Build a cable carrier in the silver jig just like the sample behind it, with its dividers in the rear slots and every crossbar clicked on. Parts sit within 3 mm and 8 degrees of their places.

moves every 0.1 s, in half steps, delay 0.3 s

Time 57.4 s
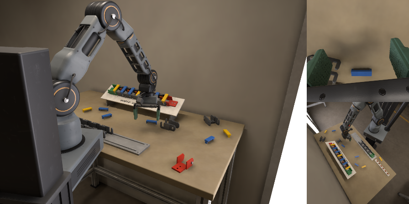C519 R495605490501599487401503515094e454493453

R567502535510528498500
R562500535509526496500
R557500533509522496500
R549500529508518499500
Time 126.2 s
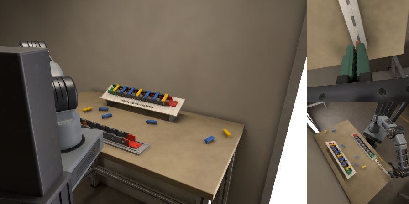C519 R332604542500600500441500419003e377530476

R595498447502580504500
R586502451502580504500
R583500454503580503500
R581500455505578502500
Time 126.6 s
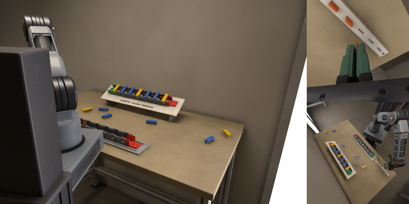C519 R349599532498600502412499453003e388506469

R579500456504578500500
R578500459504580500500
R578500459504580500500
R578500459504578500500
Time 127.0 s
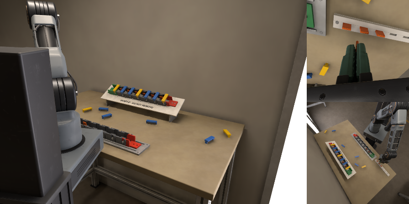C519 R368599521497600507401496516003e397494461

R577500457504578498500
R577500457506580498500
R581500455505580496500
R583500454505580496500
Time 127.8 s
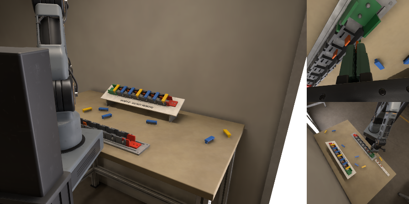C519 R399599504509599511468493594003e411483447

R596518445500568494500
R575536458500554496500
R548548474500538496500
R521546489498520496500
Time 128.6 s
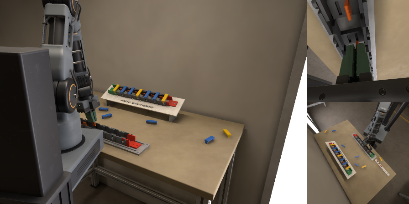C519 R430608485520598499550491586003e420483448

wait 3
R500504500
R499508503499500503500
R499508503
R500508500
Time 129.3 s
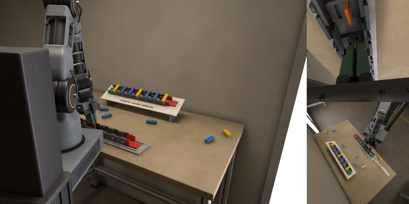C519 R430610485520598499550490586003e420484451

R498506501
R494502502
R495502504503500501500
R500504500504500505500
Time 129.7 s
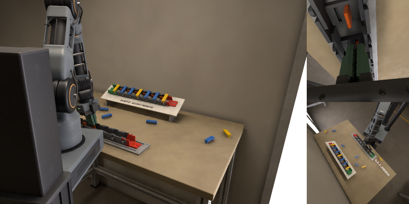C519 R430612486519598499551491586003e420485453

R504504498505500513500
R506504498507498517500
R505506496508498518500
R503508497507498517500
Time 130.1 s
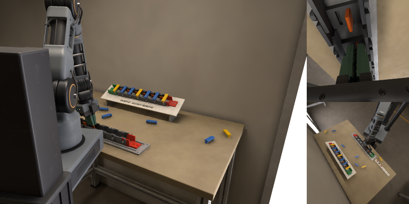C519 R429613486518598500551491586003e420485453

R504506500505498511500
hold
hold
hold
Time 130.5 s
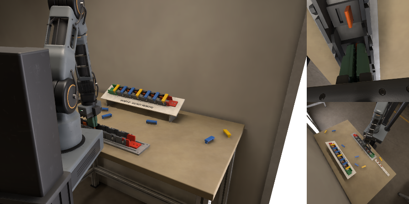C519 R430614485505600506551492586003e424485452

R500500500500500500500
hold
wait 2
R500500500500500500510
R500500500500500500505
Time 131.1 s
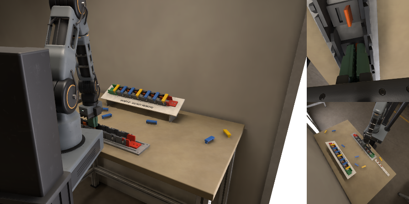C519 R430614486503600507550493586003e425485452

hold
hold
R502502499
hold
hold
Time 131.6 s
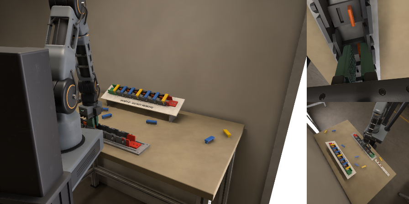C519 R430614485503600506550493586012e425485452

R500500500
hold
hold
hold
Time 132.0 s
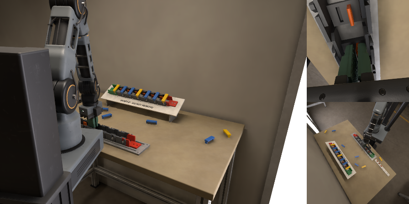C519 R430614485503600507550493586006e425485452

R500492500
R500484500
R500478500
R504474500500498500540
R531470502501486502540
R562470502502472504540
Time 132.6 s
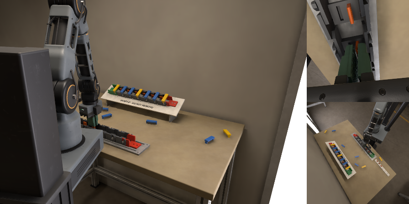C519 R430612485503600507550493586006e425484451

R583480502501460508540
R590494503502452510540
R597500503502446510540
R607502501500436511540
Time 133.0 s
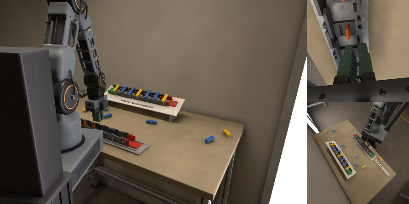C519 R439606486500600508539493592013e427481444

R613502500498426512540
R611504501496422512500
R606504499495422513500
R601502497492422512500
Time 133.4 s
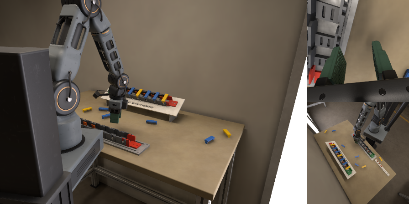C519 R460606486489599506498494600049e438483445

R599502498489422511500
R597502498489424509500
R596502497488422507500
R596502497484422504500
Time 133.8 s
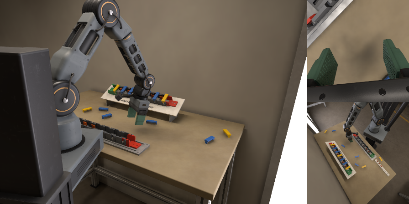C519 R481606485479597493446494584075e453491450

R594502497484422502500
R595502499484422502500
R597502498485422500500
R600502500484422498500
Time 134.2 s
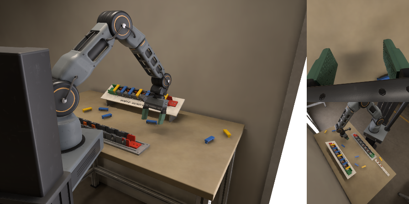C519 R499606485481595476413495549075e463500455

R600502500485422495500
R600502501486424493500
R604500504487422490500
R604500506486422488500
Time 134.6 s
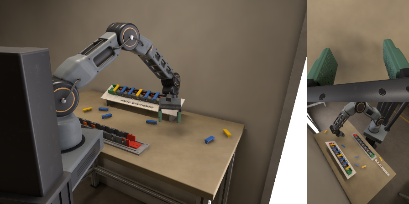C519 R522607484501591458401496489075e469510460

R609500506488422488500
R614500509489422485500
R618500512491420484500
R623500514496420484500
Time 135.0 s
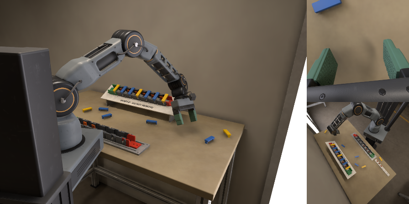C519 R543607484530586458421498439075e473516461

R627502514498424484500
R625502513498430486500
R615506515499440487500
R596512512502454488500
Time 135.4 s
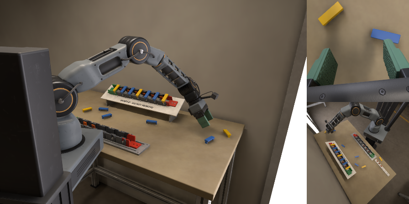C519 R565607486553581475459499409075e479521458

R569518510502468490500
R535522507502482495500
R511522506501492497500
R500514506
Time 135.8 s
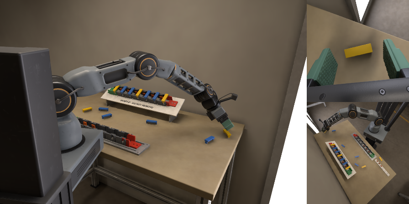C519 R589608488565576500500499400075e488534452

hold
hold
R498500501
hold
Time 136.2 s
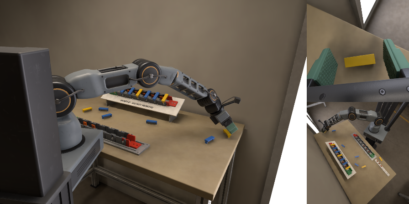C519 R593613488567574505508500400075e490541451

hold
R500510500
R500518500500498500500
R498522501
R500516500499500498460
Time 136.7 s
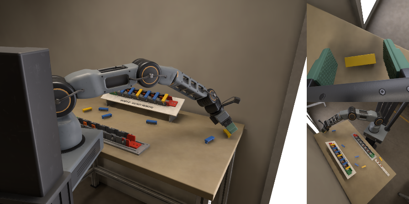C519 R593613488567574505508500400075e490541452

R500510500499500498460
R501504502500500500460
hold
hold
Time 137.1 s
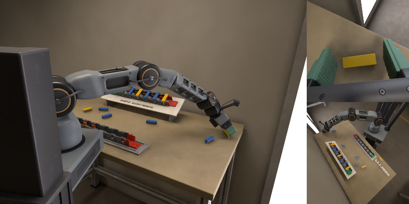C519 R593616488567574506509500400075e491543452

R500500500500500500460
R500500500500500500460
R500500500500500500490
R497496499500500500490
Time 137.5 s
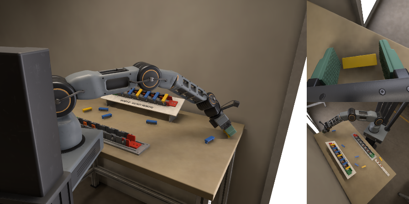C519 R593617489567574506509500400059e491544452

R486480502500500500490
R467462503500502500500
R431464505500506500500
R398476506498508501500
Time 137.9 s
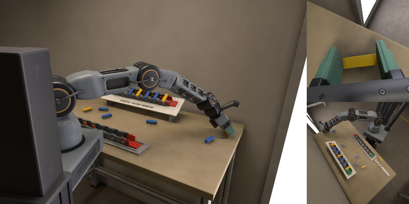C519 R593617489567574506509500400055e491544452

R376486509498508501500
R367490508498510501500
R364494507498512501500
R367494508498514501500
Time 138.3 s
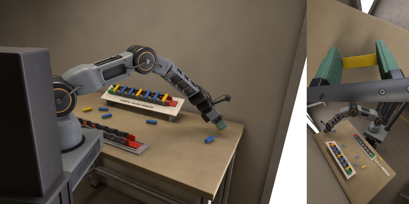C519 R583611489567574504507500400055e485526453

R365494509498514501500
R367494508498514501500
R364494507498514501500
R367494508498516501500
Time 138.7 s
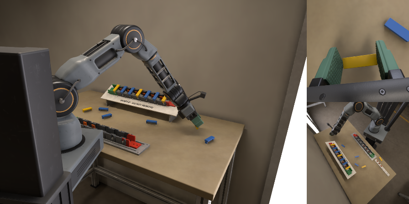C519 R552608492567574498498499400055e472510457

R365494509498516501500
R365494509498516501500
R364492507498516501500
R364492507498518501500
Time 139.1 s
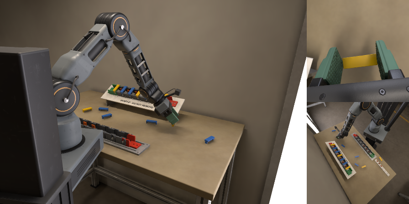C519 R528607493567574492490498401055e458501460

R364494507497518503500
R363494510497516503500
R363494510497516503500
R364494507498516501500
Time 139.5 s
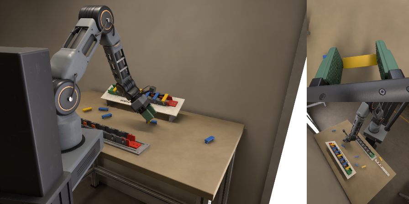C519 R496605495566573483477497403055e443496464

R364494507498516501500
R364494507497516503500
R363494510497514503500
R363494510499514503500
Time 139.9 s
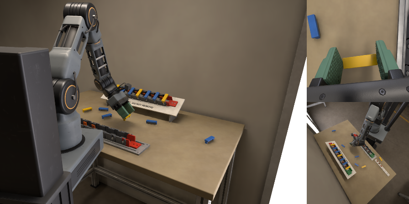C519 R471603497563574476468496405055e429494466

R362494508499512503500
R364492507497512503500
R369494509497512503500
R380498509499510503500
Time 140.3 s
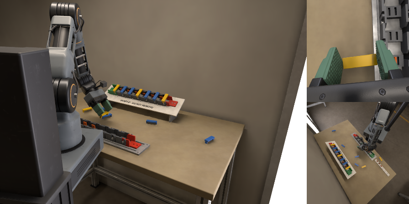C519 R443601499560574469459495409055e415494467

R401508507
R424516504498504501500
R456522503498504501500
R484524502
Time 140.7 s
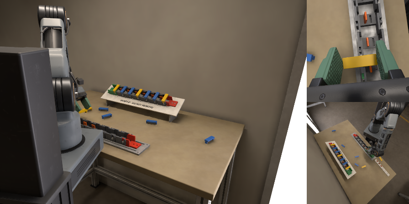C519 R416600500557574464452494413055e403498467

R498518501
R500508500
hold
hold
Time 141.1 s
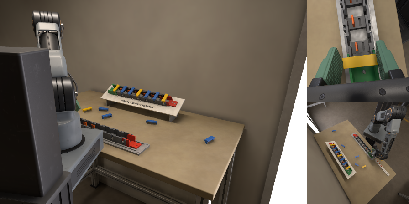C519 R403604501556574462449493414055e397502470

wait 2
R501502497501498502500
R501504497499496503500
R502504499
R501506502
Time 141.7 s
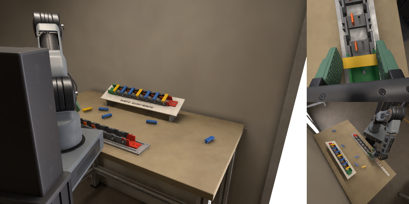C519 R403605501555574462449493414055e397503470

R501508502
R499508498
R498504496
R498504494502500499500
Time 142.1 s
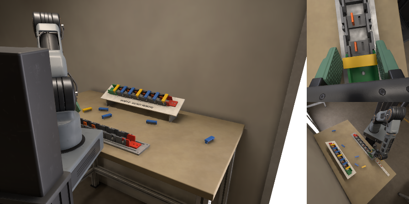C519 R403606501555574462451492413055e397503470

R498504496
R499506498506500498500
R500508500509500496500
R500510500511500495500
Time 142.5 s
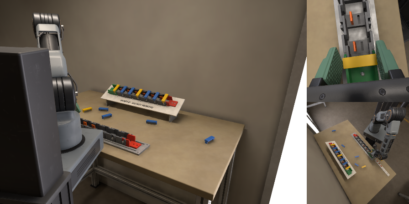C519 R403607500555574463451493413055e396504471

R500510500
R500514500
R500518500
R500518500500500500500
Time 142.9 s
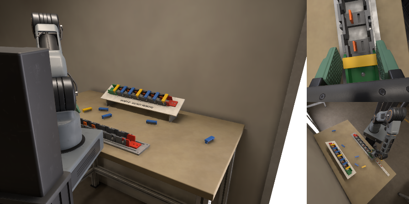C519 R403608500557575466451498413055e395503470

hold
R500516500
R500510500
R500506500
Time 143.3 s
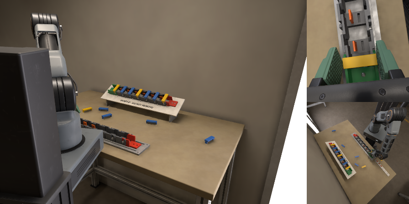C519 R403609500558574467451500413055e395504471

R502504499
R501502497
hold
hold
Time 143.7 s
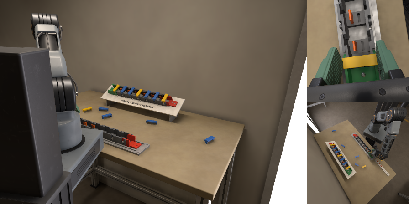C519 R403609500558574467451500413055e395504470

R499502498500500500510
hold
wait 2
R501498502
R501488502
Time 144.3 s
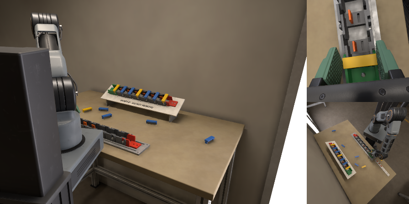C519 R403609500558575467450500413058e395504470

R502478504501502502510
R513472525503512507500
R525472555508526514500
R538484586517544521500
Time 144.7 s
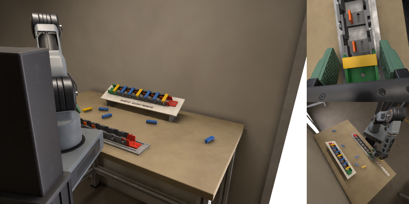C519 R403608500558575467451500413065e395503470

R544500601524558527500
R545508607531566528500
R543508603534568525500
R541508602538566519500
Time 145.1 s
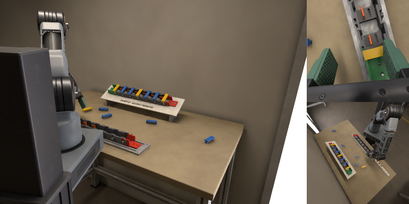C519 R407603510544582463436500423075e403502472

R541508604541566515500
R545514607541564509500
R547520606539560505500
R538534586531548502500
